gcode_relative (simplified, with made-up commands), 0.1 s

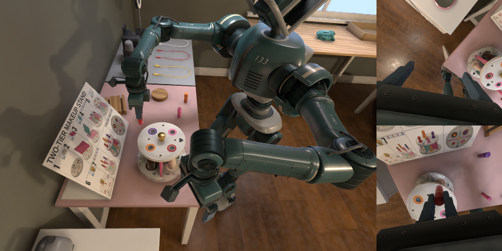R 537 -72 257, 1 -1 -100, -40 -91 1, 20. L 514 339 324, 0 0 -100, 0 -100 0, 110. Base. Camera 664 507 836, -35 -57 -74, -89 45 8

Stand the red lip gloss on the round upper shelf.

T1 G91 G1 X-10.2 Y19.1 Z3.7 A0.4 B0.2 C1.8 S14.1
